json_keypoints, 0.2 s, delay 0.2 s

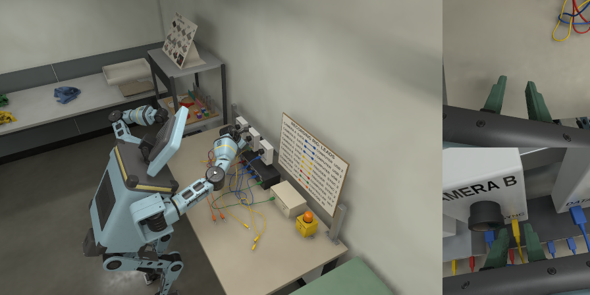R 728 57 173, 64 1 -76, 1 -100 0, 25. L 384 380 146, 33 -9 -94, -26 -97 0, 31. Base. Camera 17 -1162 1310, 31 71 -63, 90 -43 -4
{"right": {"points": [651.2, 56.2, 264.4, 728.2, 79.2, 172.6, 728.7, 34.7, 172.6]}, "left": {"points": [344.4, 390.7, 258.9, 377.2, 355.7, 146.0, 390.2, 404.8, 145.9]}, "base": [0.0, 0.0, 0.000]}

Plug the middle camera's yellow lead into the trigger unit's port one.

{"right": {"points": [643.0, 56.5, 270.5, 720.4, 79.2, 178.8, 720.7, 34.5, 178.9]}, "left": {"points": [344.2, 390.7, 258.7, 376.9, 355.8, 145.8, 389.9, 404.9, 145.8]}}
